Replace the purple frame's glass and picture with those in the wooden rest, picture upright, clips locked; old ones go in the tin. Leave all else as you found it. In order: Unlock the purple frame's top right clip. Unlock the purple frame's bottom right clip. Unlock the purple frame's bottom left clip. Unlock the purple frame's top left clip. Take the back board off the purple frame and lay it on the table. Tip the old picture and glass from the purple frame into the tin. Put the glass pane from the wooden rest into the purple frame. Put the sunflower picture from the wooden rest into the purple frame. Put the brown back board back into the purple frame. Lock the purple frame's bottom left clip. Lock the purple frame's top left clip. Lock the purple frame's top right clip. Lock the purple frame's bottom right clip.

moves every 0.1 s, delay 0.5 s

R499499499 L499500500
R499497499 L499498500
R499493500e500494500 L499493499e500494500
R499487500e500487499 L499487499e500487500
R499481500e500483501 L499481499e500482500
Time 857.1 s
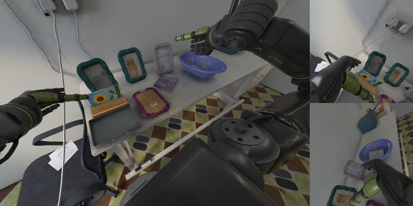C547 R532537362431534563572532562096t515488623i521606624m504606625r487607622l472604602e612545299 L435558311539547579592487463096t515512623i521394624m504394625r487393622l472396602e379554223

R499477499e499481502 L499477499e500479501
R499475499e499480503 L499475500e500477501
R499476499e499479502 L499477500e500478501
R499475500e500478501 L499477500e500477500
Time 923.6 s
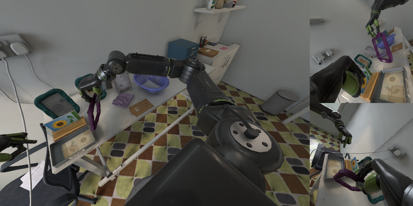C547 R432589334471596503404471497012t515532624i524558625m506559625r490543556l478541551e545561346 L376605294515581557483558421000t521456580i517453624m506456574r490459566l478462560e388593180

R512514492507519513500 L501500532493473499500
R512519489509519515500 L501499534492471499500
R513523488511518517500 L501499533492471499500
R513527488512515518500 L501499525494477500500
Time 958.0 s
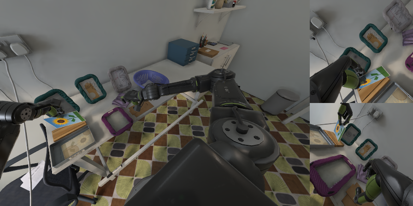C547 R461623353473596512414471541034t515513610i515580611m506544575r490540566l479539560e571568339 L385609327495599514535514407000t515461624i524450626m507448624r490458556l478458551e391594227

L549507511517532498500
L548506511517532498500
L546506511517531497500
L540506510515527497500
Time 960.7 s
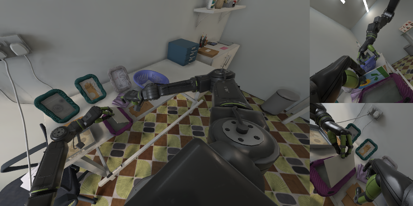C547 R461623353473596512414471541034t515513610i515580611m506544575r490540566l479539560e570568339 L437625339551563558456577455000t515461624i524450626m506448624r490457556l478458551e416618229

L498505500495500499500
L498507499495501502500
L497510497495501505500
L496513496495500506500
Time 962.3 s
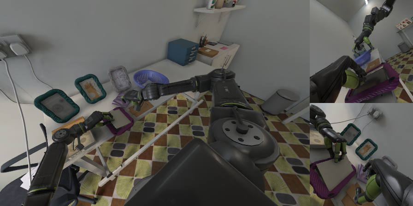C547 R461623353473596512414471541034t515513610i515580611m506544575r490540566l479539560e570568339 L435635337550573547453569444000t515463625i524450626m506448624r490457556l478458551e413616230

R507508508497506496500 L503497502489500511500t501506499i500484500m500489500r500502504l500501504
R511513514496510494500e496498502 L502497502491500510500t501507499i500483499m500491501r500501504l500501503
R513517517495513493500e494498503 L502498501493500508500t500504500i499492499m500495501r500502507l501502506
R514518519495514493500 L500499499t500501500i500500499m500499501l500501503
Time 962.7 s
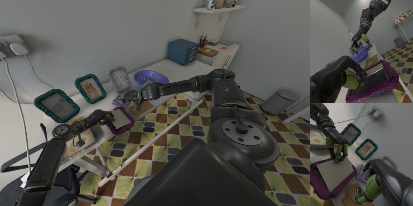C547 R461623353473596512414471541034t515513610i515580611m506544575r490540566l479539560e570568339 L436635338540583538445555437005t515467625i524449626m506447624r490457556l478458551e409611232

R515520519494514492500 L497500497t500499500i500504500r500500504l500500503
R515519519494514492500 L496501495r500500502l500500502
R515518519494513492500 L496501494t500499500r500500502l501501502
R512515515496511494500 L496501494l501501502
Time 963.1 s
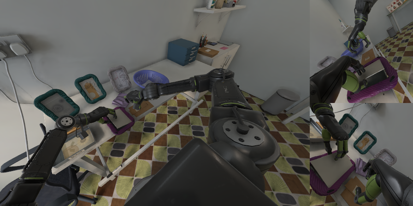C547 R466628359482598510418480554034t515513610i515580611m506544575r490540566l479539560e569567340 L436635339527593526439537430024t515474624i524432625m506437625r490459560l478460555e405605236

R509510511497508496500 L496499494t500497500r500500502
R505505506498505497500 L495491494r500500501
R501500501 L495483494
R499498499501500500500 L494475493500499500500
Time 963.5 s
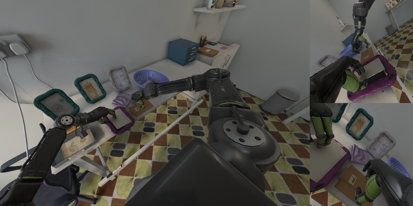C547 R473637368495600502430495571034t515513610i515580611m506544575r490540566l479539560e566569341 L435635337526593525438536430021t515473624i524436625m506437625r490459565l478461558e404605235

L493471490501496500500
L490475484503490499500
L487483479504484499500
L484489474505479498500
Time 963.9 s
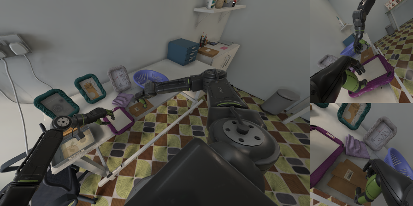C547 R475641371500600499436501577034t515513610i515580611m506544575r490540566l479539560e564569341 L433632335526593525438536430019t515470624i524436625m506437625r490460566l479461560e402604233

L483492472506477498500
L484494471506477498500
L484493472506478498500
L487494478505482498500
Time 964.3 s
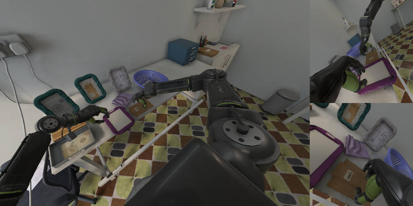C547 R475641371500600500436500577034t515513610i515580611m506544575r490540566l479539560e564569341 L428622329522592532449539423018t515470624i524436625m506437625r490460566l479461560e397604223

L491496485503487499500
L495498492501493500500
hold
hold
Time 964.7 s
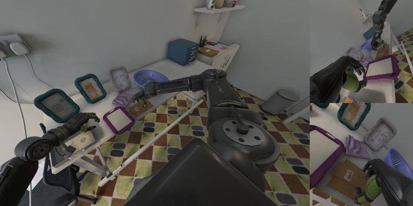C547 R475640371500600500436500577034t515513610i515580611m506544575r490540566l479539560e564569341 L421619319511588546479548415018t515470624i524436625m506437625r490460566l479461560e396609204

hold
hold
hold
L501499499
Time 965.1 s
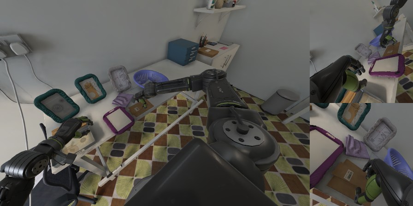C547 R475641372500600500436500577034t515513610i515580611m506544575r490540566l479539560e564569341 L418618315506586550490550414018t515470624i524436625m506437625r490460566l479461560e398612199

hold
L501500499
L501500499
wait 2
R501504499 Lt500507500i500493500m500493500
R501509499 Lt500519500i500481500m500481500
R500511499500501500500 Lt500530500i500471500m500471500
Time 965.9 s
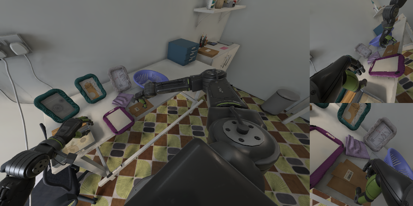C547 R475640371500600500436500577034t515513610i515580611m506544575r490540566l479539560e564569341 L418618315506587550489550414018t515470624i524436625m506437625r490460566l479461560e399612199

R500510499 Lt500532500i500469500m500465500
R500507499 Lt500523499i500478499
R500504499 Lt500514498m500486499
R500503499 Li500495499
R500503499
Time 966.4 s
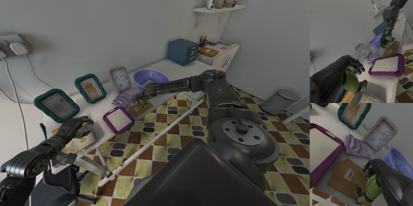C547 R475643372500600500436500577034t515513610i515580611m506544575r490540566l479539560e564571341 L418619315506587550489550414042t515481624i524424626m506424626r490460566l479461560e399612199

hold
hold
hold
Rt500501500
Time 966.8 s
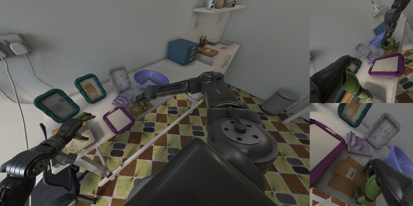C547 R475647372499600500437500577034t515513610i515580611m506544575r490540566l479539560e563572341 L418619315506587550489550414096t515510623i524397625m506394625r490460566l479461560e399612199

Rt501505497i501495497
hold
R500502499t501505498
R500501499t501506499i501495500
hold
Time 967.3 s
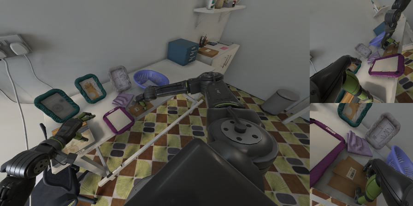C547 R475647372499600500437500577034t515513609i515580610m506544575r490540566l479539560e563573342 L418619315506587550489550414096t515512623i524394624m506394625r490460566l479461560e399612199

Ri500495501
Rt499497500i500495500
R501501499i500495500
Ri500498500
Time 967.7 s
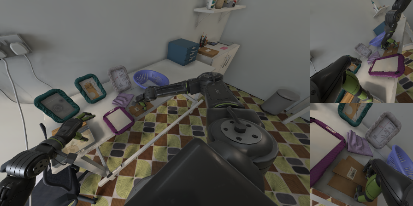C547 R475648372499600500437500577025t516519607i516575607m506544575r490540566l479539560e563573341 L418618315506587550489550414096t515512623i524394624m506394625r490460566l479461560e399612199

Rt500501500i500499500m500500499
Rt500504499i500498499m500500497r500501498l500501498
Rr500500497l501500497
Ri501497499m500500497l501500497
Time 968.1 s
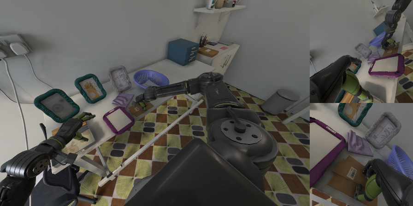C547 R475648372499600500437500577022t516519606i517569607m506544575r490540566l479539560e563573341 L418619315506587550489550414096t515512623i524394624m506394625r490460566l479461560e399612199

Rm500500497r500500497l501501498
Rm500500497l500501498
R500500499m500500497r500501498
R500496499
R499492498
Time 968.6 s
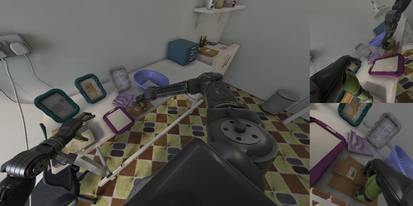C547 R475648372499600500437500577021t516521606i517570607m506544572r490540563l479539557e563573341 L418618315506587550489550414096t515512623i524394624m506394625r490460566l479461560e399612199

R498487498
R498484497t500504499i500494498m500500499r500501498l500501498
R497479496i500493498m500500498
R495475495e500489502
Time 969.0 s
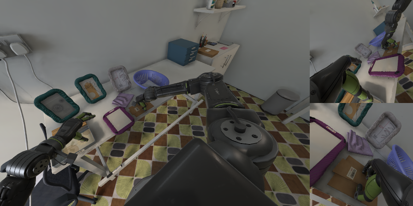C547 R475648372500600500437500577021t516521606i518570607m506544568r490541561l479540555e563573341 L418619315506587550489550414096t515512623i524394624m506394625r490460566l479461560e399612199

R492473493t500505498i501492498m500500497r500501498l500501498e497487503
R491472491 L500499499
R489471490
R488469489m500501499r500501498l500500499
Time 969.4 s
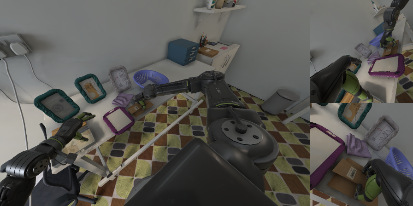C547 R474641371500600500437500577020t516522607i517570607m506544567r490542559l478541554e564571341 L418618315506587550489550414096t515512623i524394624m506394625r490460566l479461560e399612199

R491467491
R494465494500498500500
R494470493499492500500
R493478490499485500500
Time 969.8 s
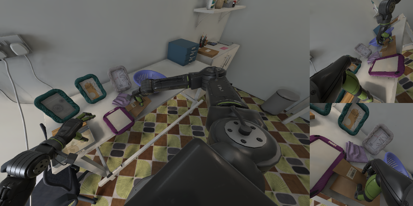C547 R471630368499600500437500577020t517522607i517569608m506544564r490543557l478542552e562566343 L418619315506587550489550414096t515512623i524394624m506394625r490460566l479461560e399612199

R490488487499477501500
R487495484499472501500e498494501
R486498482499470501500e496497501
R485499481499468501500e492501502
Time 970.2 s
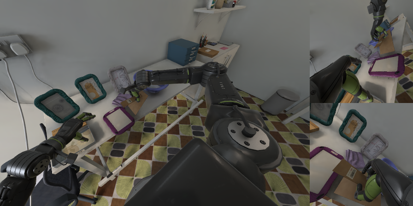C547 R467617365500600500433500574021t517522607i517569608m506545563r490543556l478542551e561562343 L418619315506587550489550414096t515512623i524394624m506394625r490460566l479461560e399612199

R485500480499468501500
R486502480499467501500
R486499480499467501500
R486500481499467501500
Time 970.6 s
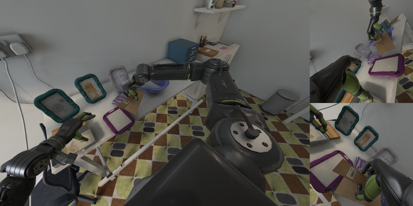C547 R462614358499600498410500543021t517522607i517569608m506545563r490543556l478542551e561560344 L418619315506587550490550414096t515512623i524394624m506394625r490460566l479461560e399613199

R485500481499468501500
R485501480499468501500
R486500480499468501500
R487500482499470501500e466504500
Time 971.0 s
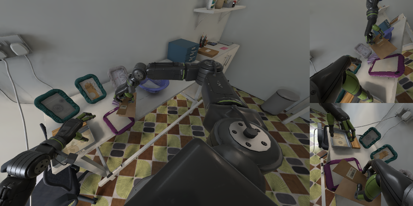C547 R456614350500600496400500495021t517522607i517569608m506545563r490543556l478542551e555562345 L418619315506587550489550414096t515512623i524394624m506394625r490460566l479461560e399613199

R490500486499478501500
R494499491499486501500
R498499495500493500500
R500499498
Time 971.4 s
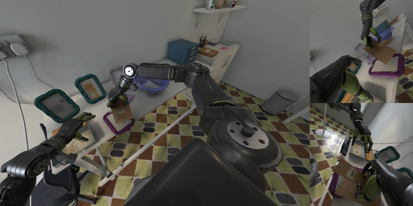C547 R449615342501600495414498450021t517522607i517569608m506545563r490543556l478542551e542567346 L418619315506587550489550414096t515512623i524394624m506394625r490460566l479461560e399613199

hold
hold
hold
hold
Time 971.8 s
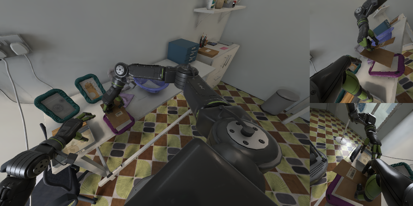C547 R446615338501600494428497431021t517522607i517569608m506545563r490543556l478542551e534567345 L418619315506587550490550414096t515512623i524394624m506394625r490460566l479461560e399612199

hold
R501499500t499505498m500500499
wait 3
Lt505497501i500498499
Lt532478502i500490496m500492499r500501505l500500501
